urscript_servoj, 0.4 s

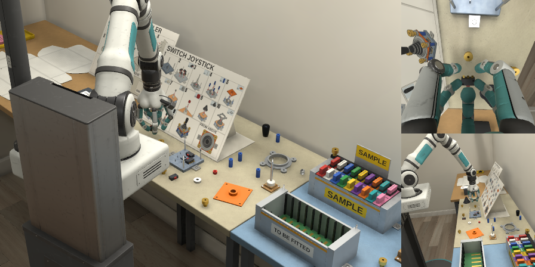R joints -29 44 104 0 32 -90, 519 255 869, 0 0 -100, -48 88 0, 34, tips 0 -35 147, 33 -10 147, 13 16 147, 12 -17 93, -19 -7 147. Torso joints 746. Base. Camera -980 -1042 2034, 69 50 -52, 59 -81 0
servoj([-0.5040, 0.7614, 1.8140, 0.0031, 0.5587, -1.5647])
rq_move(199)
set_thumb([0.000, -0.035, 0.147])
set_index([0.033, -0.010, 0.147])
set_middle([0.013, 0.016, 0.147])
set_ring([0.012, -0.017, 0.093])
set_little([-0.019, -0.007, 0.147])
set_torso([0.746])
set_base([0.000, 0.000, 0.0000])

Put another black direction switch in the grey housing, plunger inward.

servoj([-0.3999, 0.6131, 2.0433, -0.0023, 0.4846, -1.0620])
rq_move(224)
set_thumb([0.000, -0.034, 0.147])
set_middle([0.007, 0.012, 0.144])
set_little([-0.013, -0.003, 0.144])
